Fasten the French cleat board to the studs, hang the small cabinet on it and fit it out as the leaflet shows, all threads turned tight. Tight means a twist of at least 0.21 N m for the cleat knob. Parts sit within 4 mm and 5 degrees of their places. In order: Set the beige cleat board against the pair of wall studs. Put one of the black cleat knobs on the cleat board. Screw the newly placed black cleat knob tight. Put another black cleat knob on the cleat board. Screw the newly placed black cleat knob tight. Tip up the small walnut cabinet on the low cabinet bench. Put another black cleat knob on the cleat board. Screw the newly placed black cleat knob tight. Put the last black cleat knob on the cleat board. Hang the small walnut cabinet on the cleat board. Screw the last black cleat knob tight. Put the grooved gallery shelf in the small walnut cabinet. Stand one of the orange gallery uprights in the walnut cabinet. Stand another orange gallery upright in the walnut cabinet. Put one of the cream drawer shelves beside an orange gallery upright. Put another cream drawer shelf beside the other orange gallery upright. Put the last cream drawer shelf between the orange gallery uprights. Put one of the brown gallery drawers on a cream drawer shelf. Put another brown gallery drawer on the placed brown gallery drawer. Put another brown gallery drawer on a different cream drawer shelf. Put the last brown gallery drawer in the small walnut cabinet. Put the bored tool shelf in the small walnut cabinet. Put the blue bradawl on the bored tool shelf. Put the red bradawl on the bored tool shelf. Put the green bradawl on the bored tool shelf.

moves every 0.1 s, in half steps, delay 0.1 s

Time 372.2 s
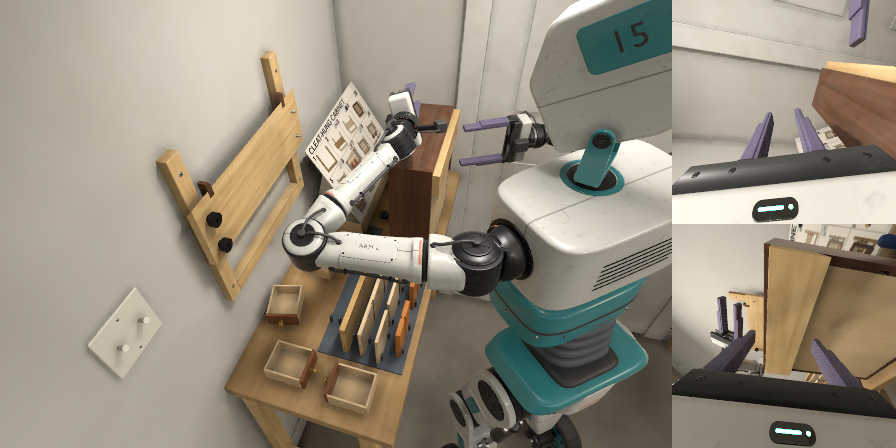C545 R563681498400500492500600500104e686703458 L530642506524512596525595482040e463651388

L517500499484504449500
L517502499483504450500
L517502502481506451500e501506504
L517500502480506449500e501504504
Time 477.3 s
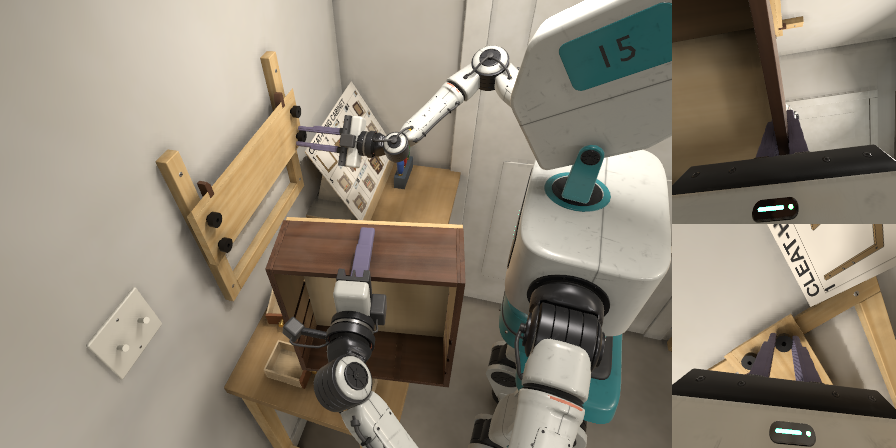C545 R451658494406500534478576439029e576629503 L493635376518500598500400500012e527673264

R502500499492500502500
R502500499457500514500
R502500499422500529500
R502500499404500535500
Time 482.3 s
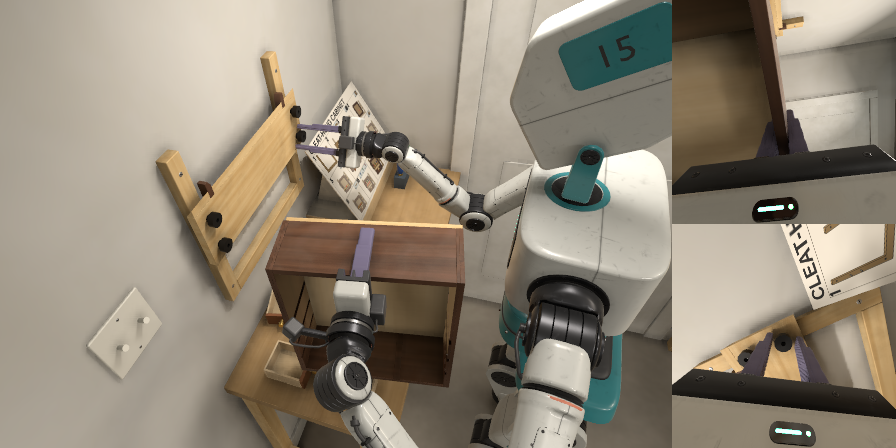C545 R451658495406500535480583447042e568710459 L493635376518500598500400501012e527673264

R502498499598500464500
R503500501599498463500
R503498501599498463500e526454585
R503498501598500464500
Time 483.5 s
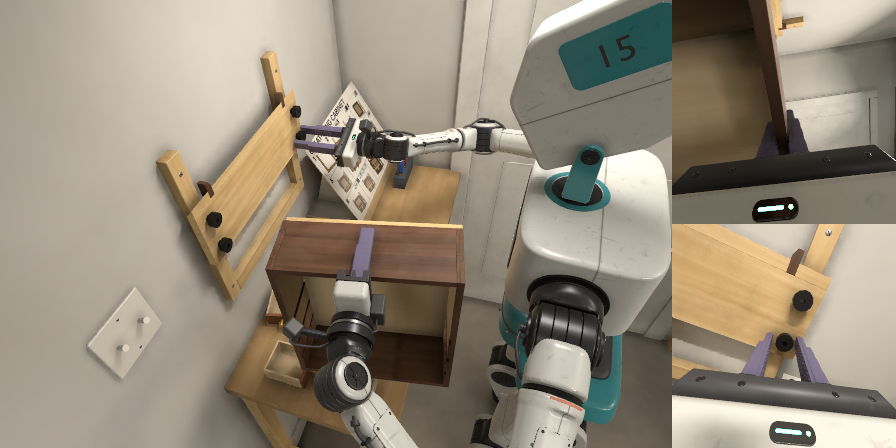C545 R451658494406499534533467589042e580679502 L493635376518500598500400500012e527673264

R502498499598500461500
R502498499597500462500e500442516
R503498501598500464500
R503498501599500463500e499444510
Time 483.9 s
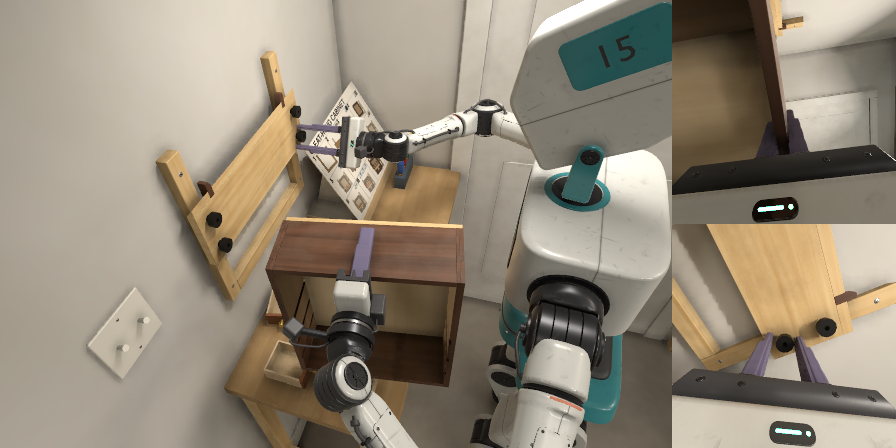C545 R451658494406500534518414548042e580667507 L493635376518500598500400500012e527673264

R502498499599500463500
R502498499599500463500e495444503
R503500501599500463500
R503498501598500464500
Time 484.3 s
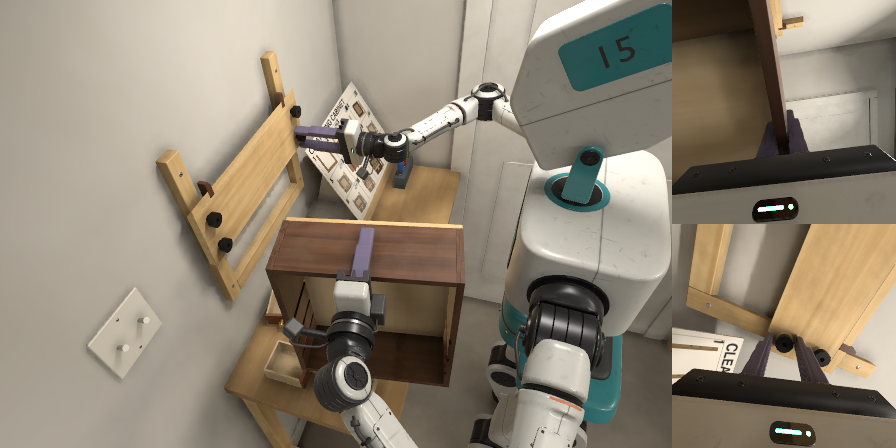C545 R451658494406500534488407466042e580655508 L493635376518500598500400500012e527673264

R502500499598500464500e495444496
R502498499599500463500
R502498499599500463500
R502500499599500463500
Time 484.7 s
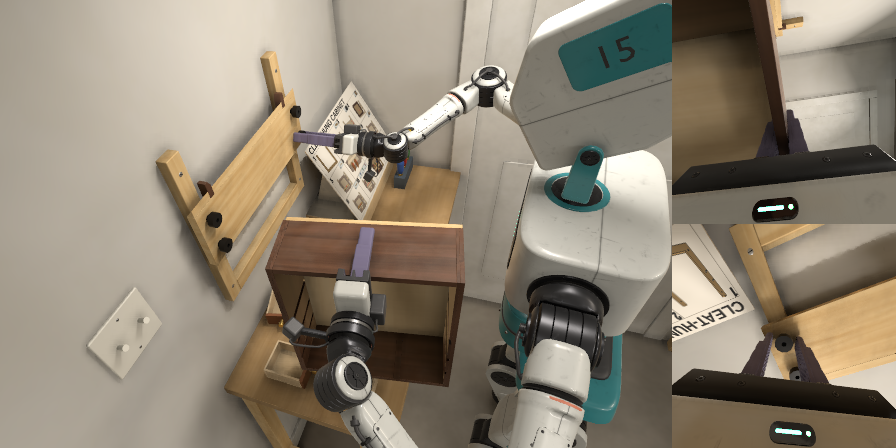C545 R451658494406500534469461414042e578643507 L493635376518500598500400500012e527673264

R502498499599500463500e490440483
R502498499598500464500
R503498501598500464500e492458484
R501500502599500463500e498482492
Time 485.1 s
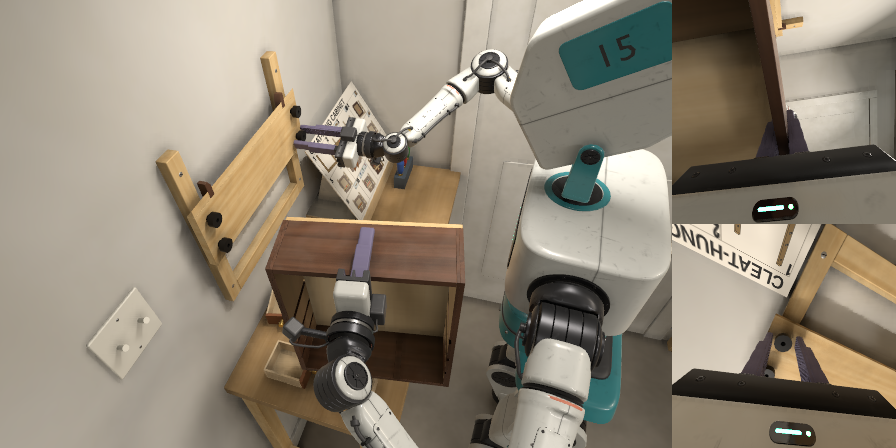C545 R451658494406499534467529410042e576632504 L493635376518500598500400500012e527673264

R501498502577500472493e498494497
R503498501537500487500
hold
hold
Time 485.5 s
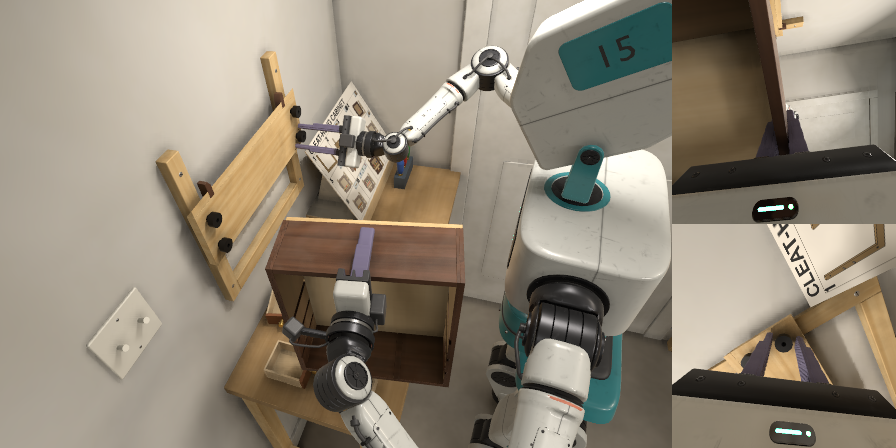C545 R451658495406500534478576439042e576629503 L493635376518500598500400500012e527673264

R502498499500500500493
hold
R502500499500500500493
hold
R502500499476500507493
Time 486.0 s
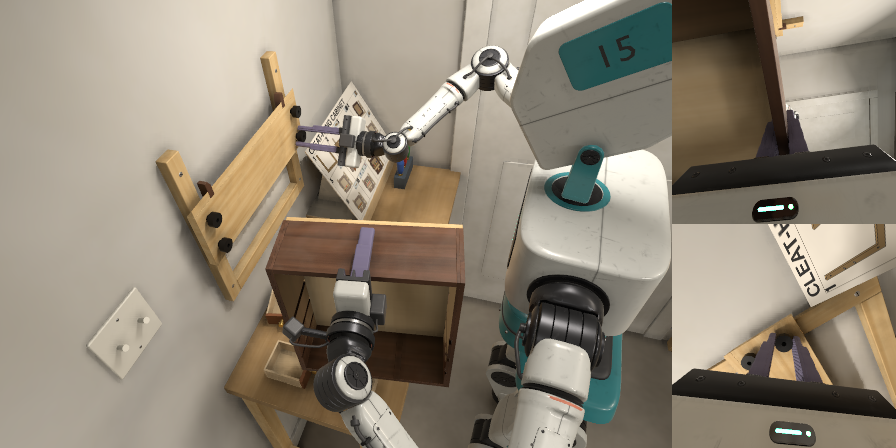C545 R451658495406500534478577440030e576629503 L493635376518500598500400500012e527673264

R502500499435500523500
R502500499408500533500
R502500499399500538500
R502500499398500536500
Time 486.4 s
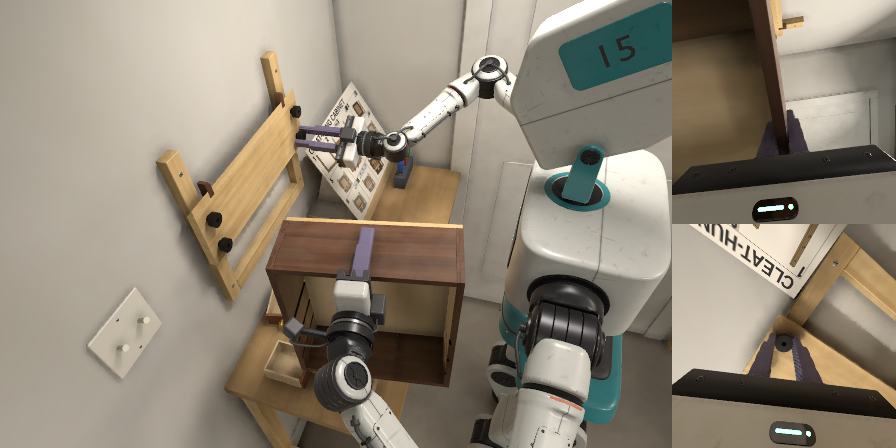C545 R451658495406500534468533411030e577636506 L493635376518501598500400501012e527673264

R502500499398500536500
R502500499399500538500e507554508
R502500499399500538500
R502500499399500538500
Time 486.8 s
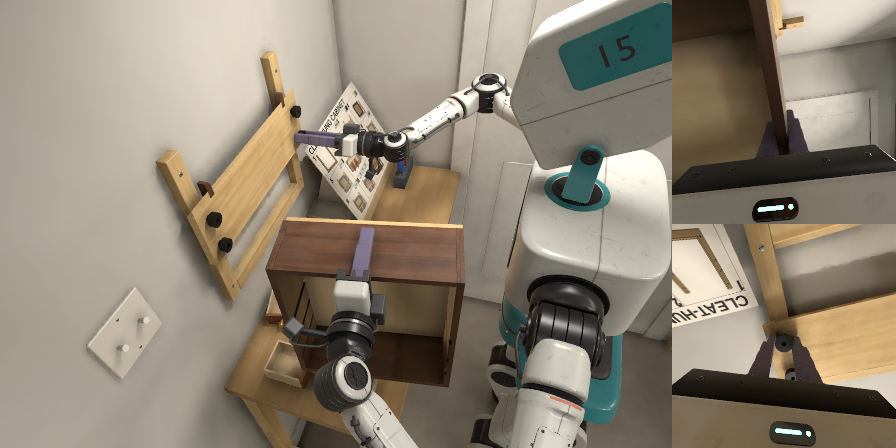C545 R451658495406500534468463413030e579649508 L493635376518501598500400501012e527673264

R502500499399500538500e501550497
R502500499399500538500
R502500499399500538500
R502500499397500539500
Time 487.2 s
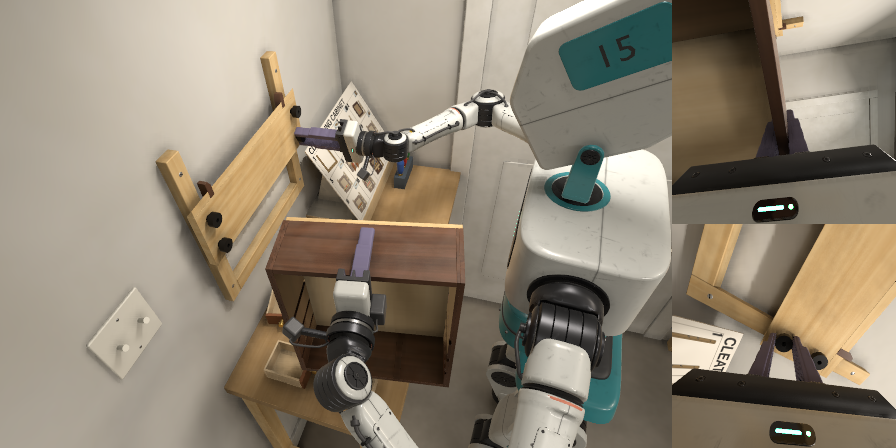C545 R451658495406500534491404475030e580660508 L493635376518500598500400500012e527673264

R502500499397500539500e500552488
R502500499399500538500
R502500499399500538500
R502500499399500538500
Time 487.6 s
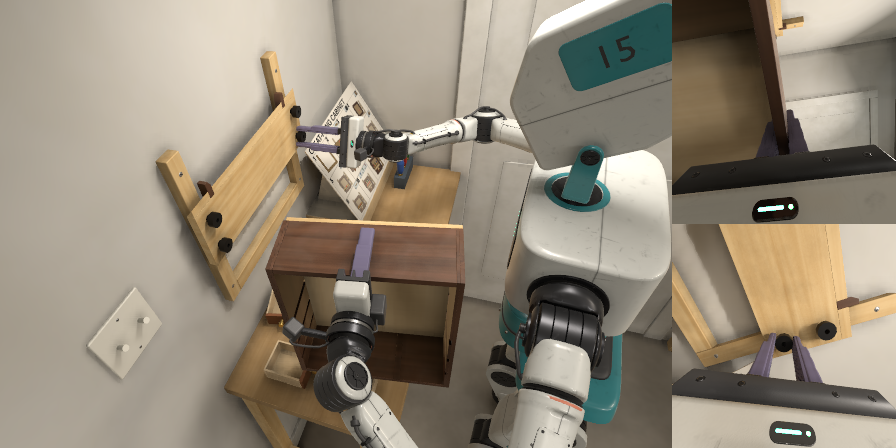C545 R451658495406500534518415549030e580672505 L493635376518500598500400501012e527673264

R501502497399500538500
R501502497399500538500e494558466
R501502497398500536500
R501502497398500536500
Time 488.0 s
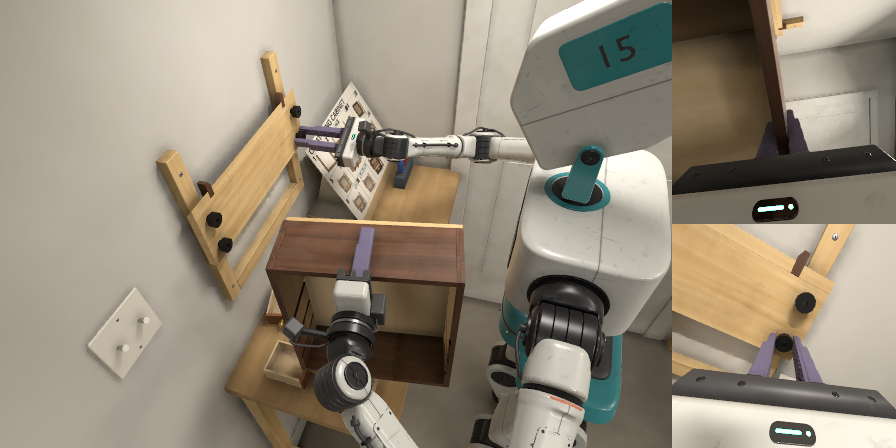C545 R451658495406499534534480592030e579685499 L493635376518500598500400500012e527673264

R501502497398500536500
R501502497398500536500e484558439
R501502497398500536500
R501502497398498536500
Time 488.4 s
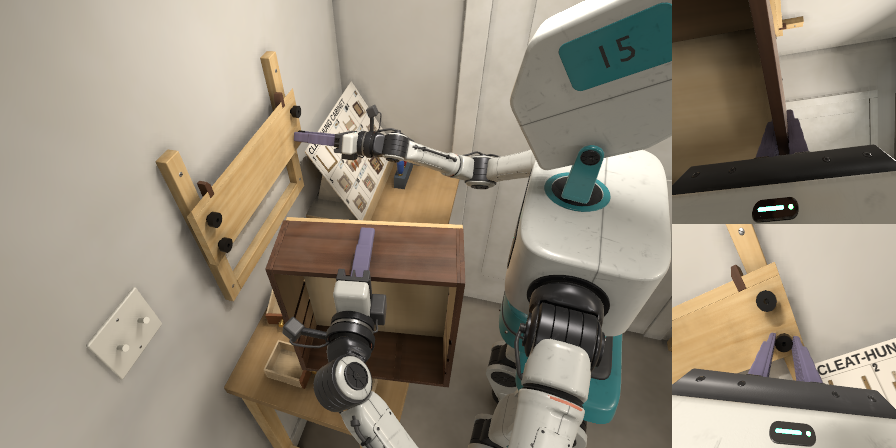C545 R451658495406500535528558577030e576698487 L493635376518500598500400500012e527673264

R501500497399498538500e477544416
R501500497399500538500
R501500497398500536500e471526405
R501500497402500536500
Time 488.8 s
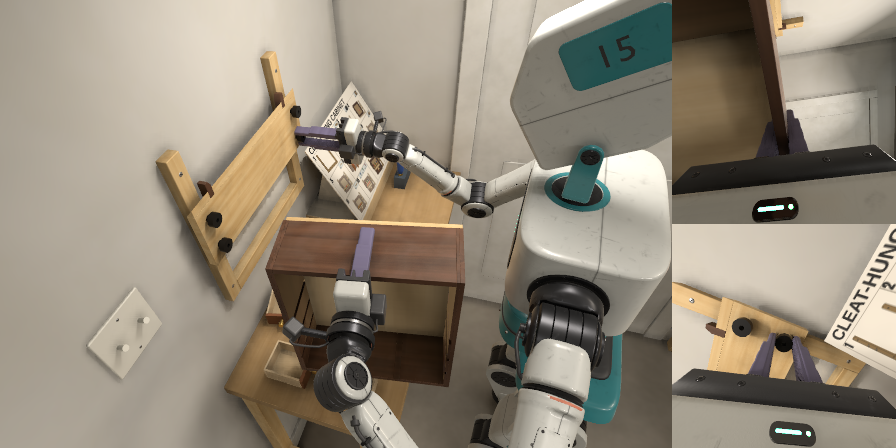C545 R451658495406500534505599513030e571708469 L493635376518500598500400500012e527673264

R501500497410500533500e473508413
R501500497414500531500
R502502499415500530500e476496430
R501502497415500530500e489496462
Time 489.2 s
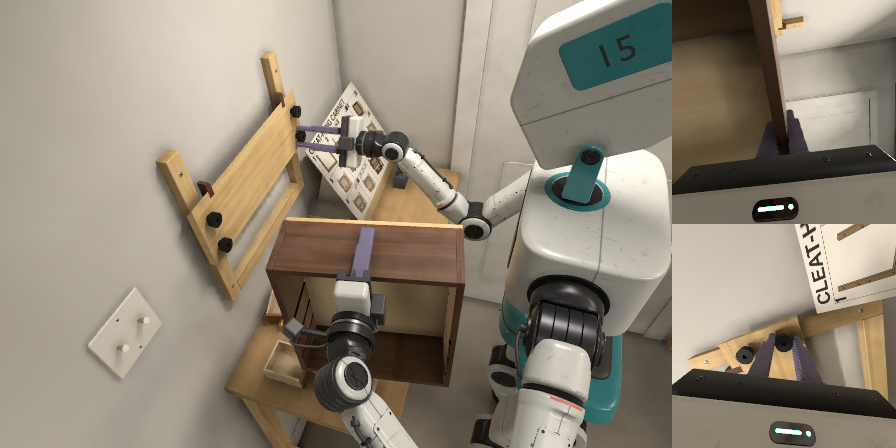C545 R451658495406500534481584449031e565710451 L493635376518500598500400500012e527673264

R501502497415500530500e494496478
R501500497435500523500e495498484
R500500496468500513500
R500498496
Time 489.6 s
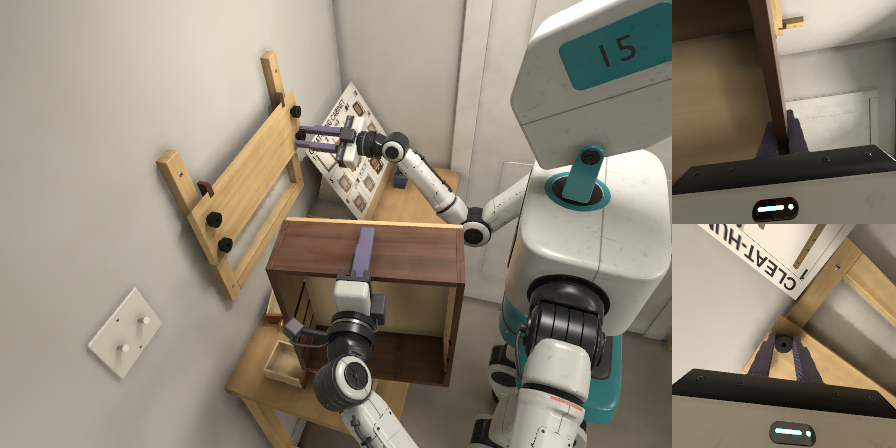C545 R451659495406500534469544416031e563709445 L493635376518500598500400500012e527673264

hold
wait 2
R500498496479500508500
R500498496458498516500e487490468
R501498497450498518500e492494479
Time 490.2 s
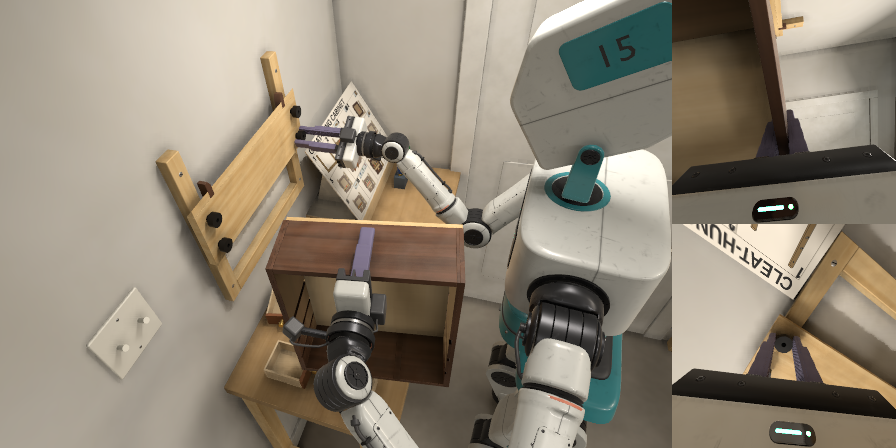C545 R451659495406500535468537413031e562709442 L493635376518500598500400501012e527673264

R499500498454500516500e494496483
R499500498471500510500
hold
hold
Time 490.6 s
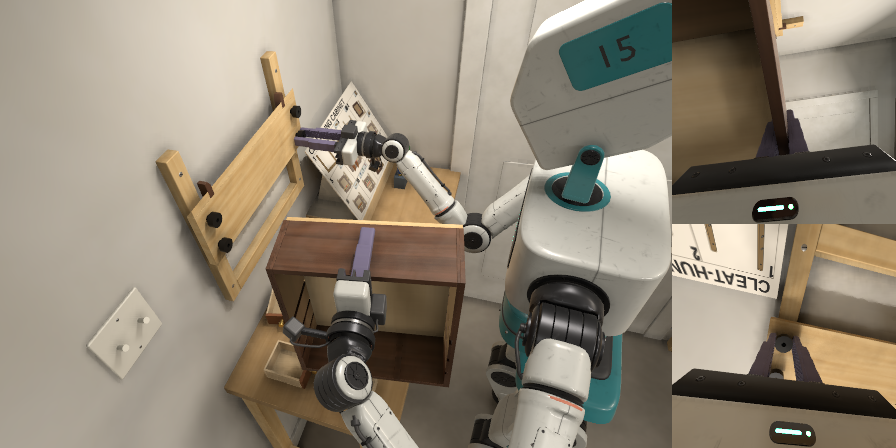C545 R451659495406500534466506406030e561708438 L493635376518500598500400501012e527673264

hold
hold
R501498497478500506492e498498501
R501498497459500513500e498498501
R499498498471500510500
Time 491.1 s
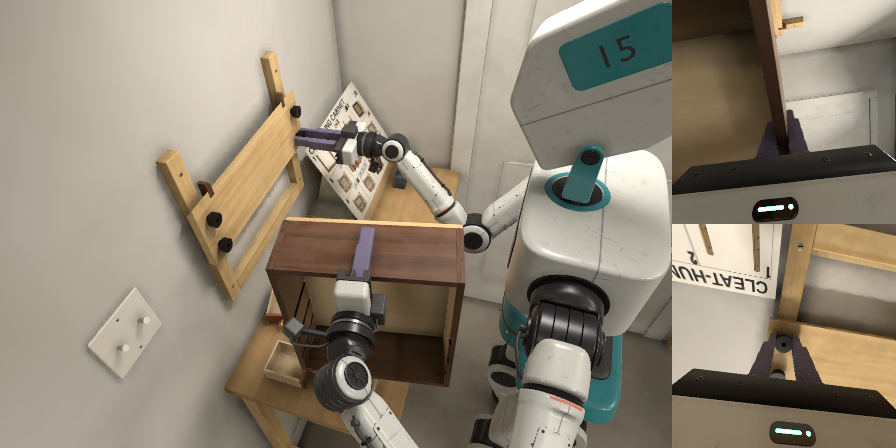C545 R451659495406500535465498406029e561707438 L493635376518500598500400500012e527673264

R499498498489500505500
hold
R499498498497498502500
hold
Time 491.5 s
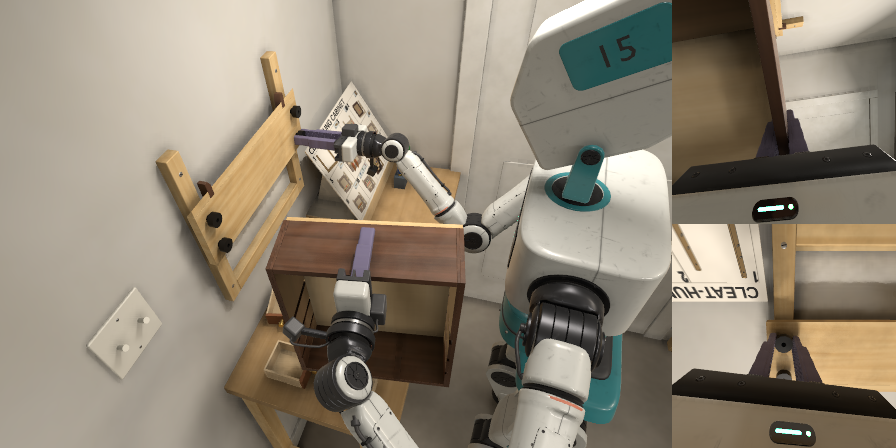C545 R451659495406500535466485407030e561707438 L493635376518500598500400500012e527673264

hold
R501498497498500501514
hold
hold
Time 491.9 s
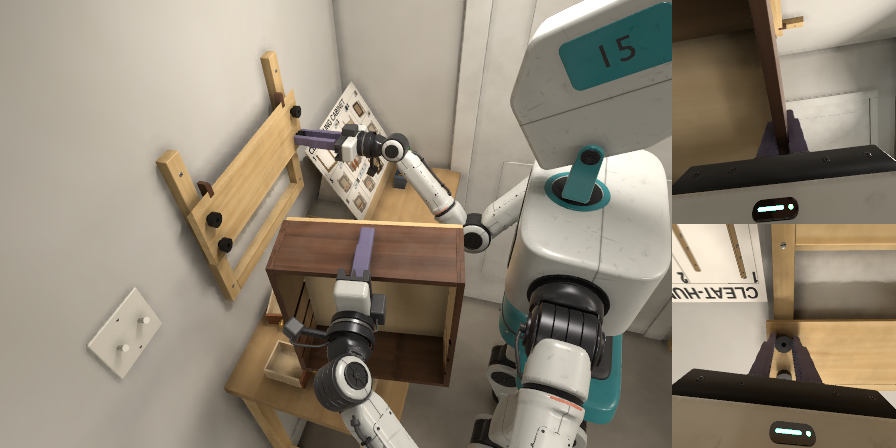C545 R451659495406500535466485407030e561707438 L493635376518500598500400501012e527673264

hold
hold
hold
hold
R509496499
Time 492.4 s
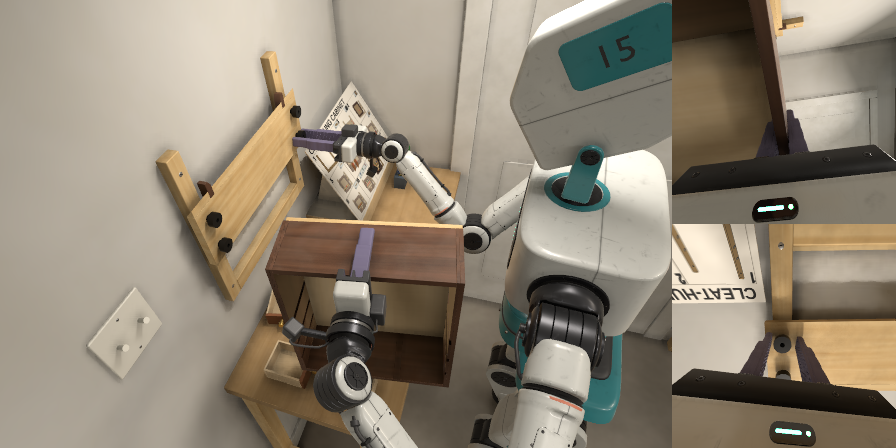C545 R450659494406500534466484407044e560707438 L493635376518500598500400500012e527673264

R516498495
R524500493504498500500
R530500491511498495500
R531500493520498490500
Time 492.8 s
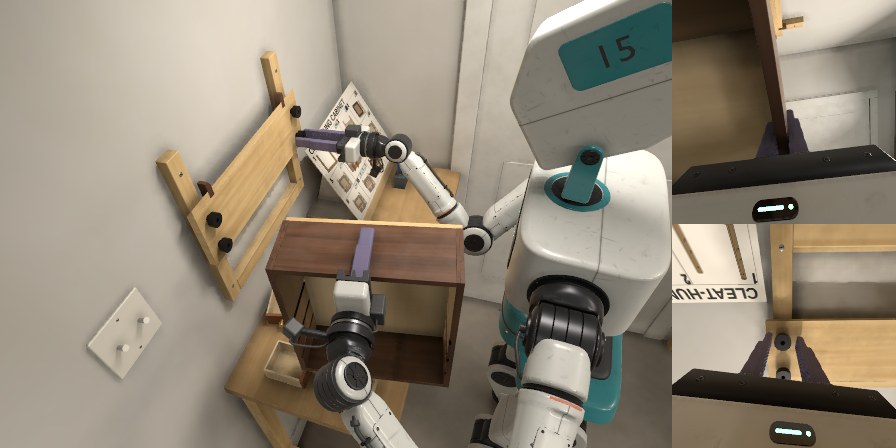C545 R453659493406500534466485407044e562709437 L493635376518500598500400500012e527673264

R529502494529496487500e525520537
R522504498539494483500e527518556
R515508502544494480500e520512549
R511506503549492480500e514506538
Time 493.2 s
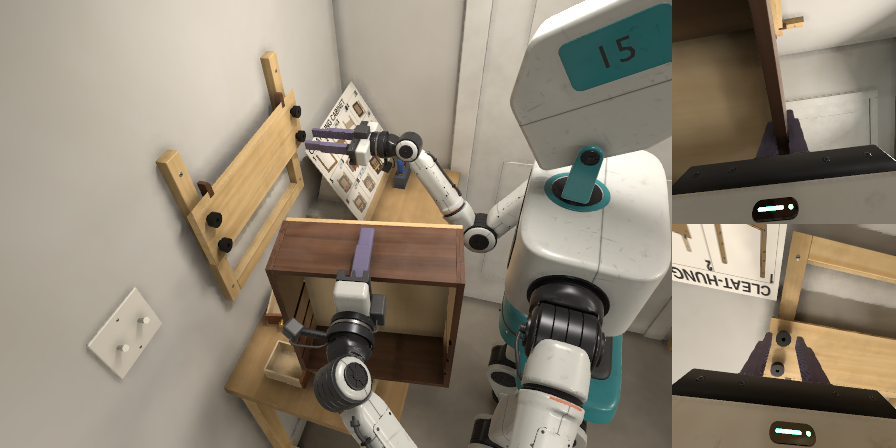C545 R458659492405502532468504405044e567713444 L493635376518500598500400501012e527673264

R511506503549492480500e517504548
R513504502549492480500e524502563
R514506503549490480500
R513506502547488481500
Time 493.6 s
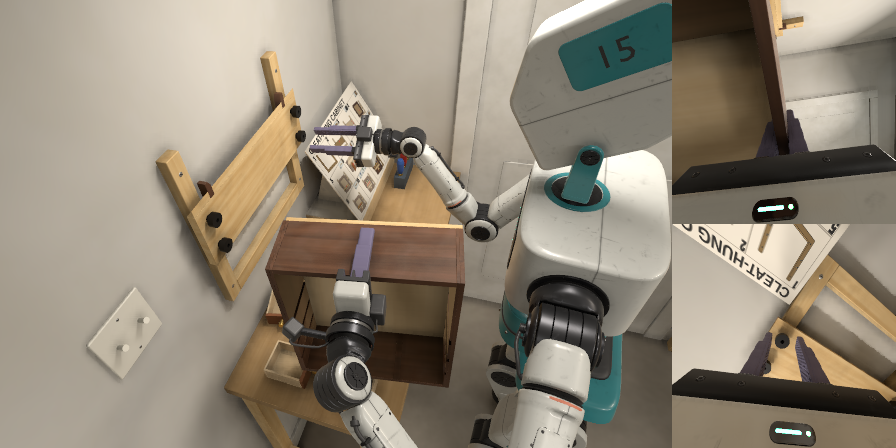C545 R461661493404506528478546414044e571714455 L493635376518501598500400501012e527672264

R513508502547488481500
R513508502547488481500
R513508502548488483500e533484569
R514506503548486483500
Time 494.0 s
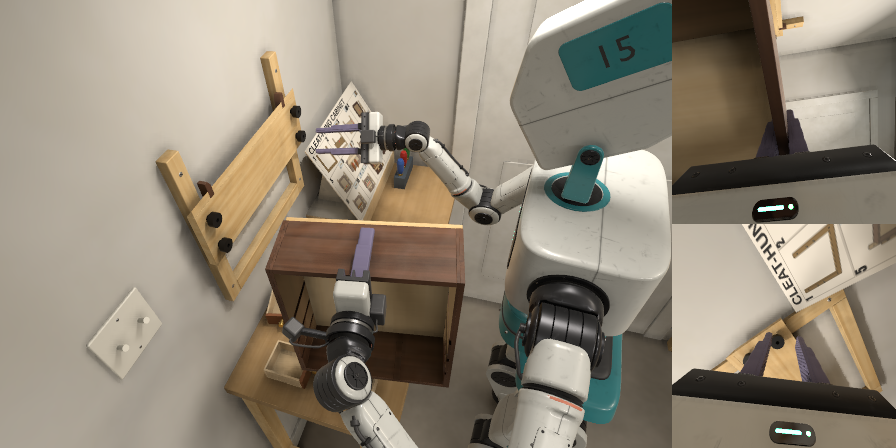C545 R463663493403511523493576436044e577712469 L493635376518500598500400501012e527673264

R515508502548484483500
R514508501546484484500
R514508501546482484500
R515508502546482484500
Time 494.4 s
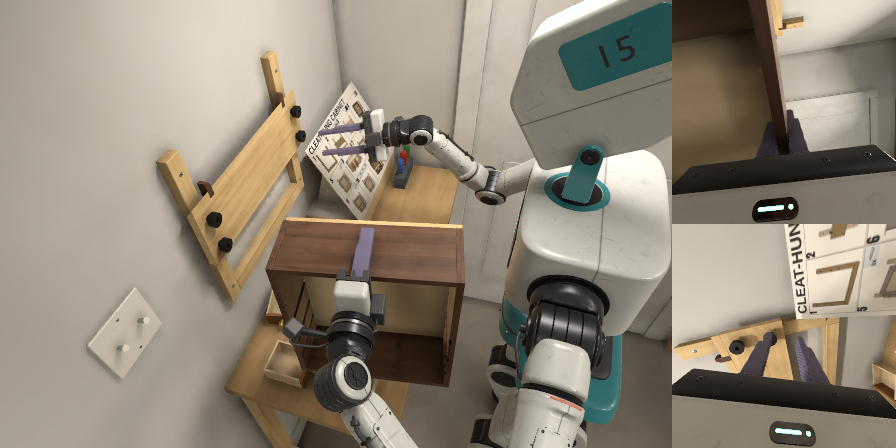C545 R466665493403516518510594468044e585708483 L493635376518500598500400501012e527673264

R515510502546480484500
R516510500546478484500e537458557
R517510501546478486500e537454553
R517510501544476487500
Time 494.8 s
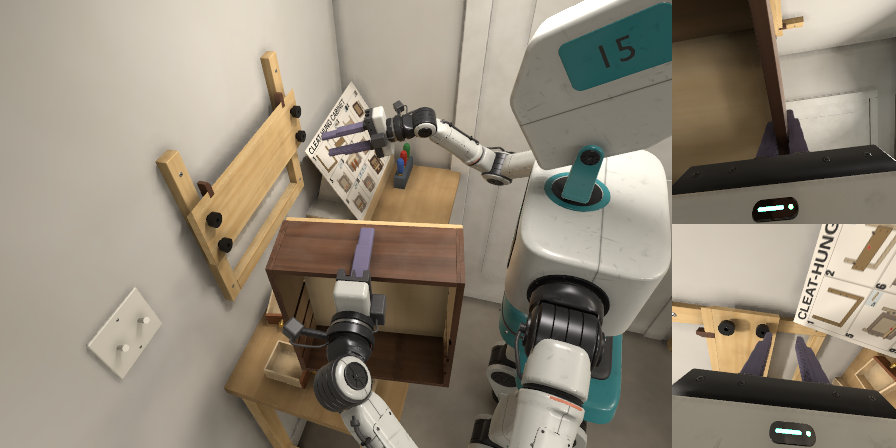C545 R469667494403523511524597505044e592700495 L493635376518500598500400500012e527673264

R519514500544474487500
R522512501544472487500
R522514501543472486500
R523514500541470487500
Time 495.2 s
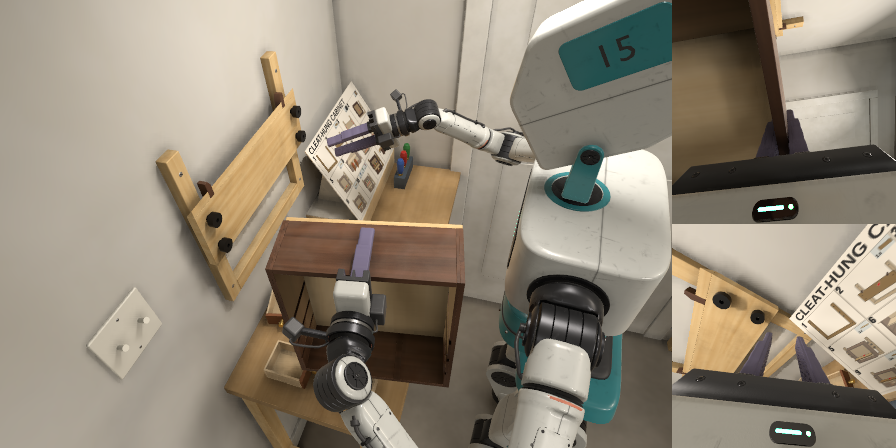C545 R473670494405531501528587541044e600690504 L493635376518500598500400501012e527673264

R528516500540468489500
R532518502540466489500
R536518502539464491500
R540520501537462492500
